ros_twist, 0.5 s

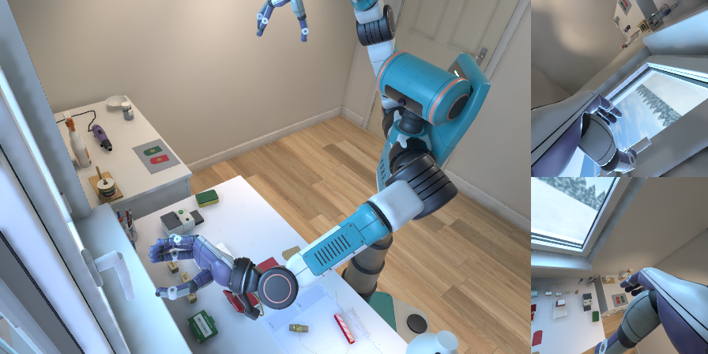R 448 60 1620, 0 0 -100, 100 0 0, 93, tips 15 -10 122, 21 103 119, 4 105 123, -13 105 119, -28 101 98. L 584 636 1371, 87 50 0, -50 87 -1, 59, tips 15 -11 122, 21 -86 123, 4 -84 123, -13 -84 120, -28 -85 106. Camera 367 976 1947, 8 -74 -66, -99 -15 5

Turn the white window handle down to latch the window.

right_twist: {linear: {x: -0.001, y: 0.002, z: 0.000}, angular: {x: 0.00, y: 0.00, z: 0.00}}
right_gripper: {position: 0.093}
right_thumb: {thumb_x: 0.000, thumb_y: 0.000, thumb_z: 0.000}
right_index: {index_x: 0.000, index_y: 0.000, index_z: 0.000}
right_middle: {middle_x: 0.000, middle_y: 0.000, middle_z: 0.000}
right_ring: {ring_x: 0.000, ring_y: 0.000, ring_z: 0.000}
right_little: {little_x: 0.000, little_y: 0.000, little_z: 0.000}
left_twist: {linear: {x: -0.128, y: -0.121, z: 0.000}, angular: {x: 0.00, y: 0.00, z: 0.00}}
left_gripper: {position: 0.070}
left_thumb: {thumb_x: 0.000, thumb_y: 0.007, thumb_z: -0.002}
left_index: {index_x: 0.000, index_y: 0.000, index_z: -0.001}
left_middle: {middle_x: 0.000, middle_y: -0.005, middle_z: 0.000}
left_ring: {ring_x: 0.000, ring_y: -0.004, ring_z: 0.000}
left_little: {little_x: 0.000, little_y: -0.007, little_z: -0.003}
